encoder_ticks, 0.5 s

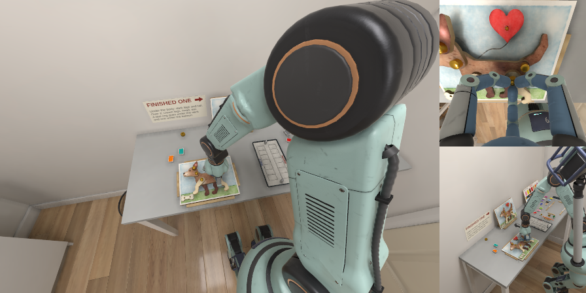R joints -23 17 127 -9 26 152, 323 149 45, 0 0 -100, -52 -86 0, 8, tips 0 -13 132, 10 6 132, -10 6 132. Torso joints 228. Base. Camera 46 195 665, 57 -12 -81, -21 -98 0
1783,2246,3497,1943,2348,3781,8,0,-13,132,10,6,132,-10,6,132,228,0,0,2048

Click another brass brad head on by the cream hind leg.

1783,2243,3496,1945,2352,3780,0,0,-7,132,5,3,133,-5,3,133,228,0,0,2048
